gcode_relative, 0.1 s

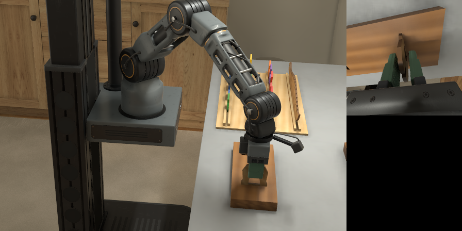R 419 -389 74, 0 1 -100, -3 -100 -1, 20. Base. Camera 299 -1675 888, -7 89 -46, 100 9 2

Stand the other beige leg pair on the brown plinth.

G4 P0
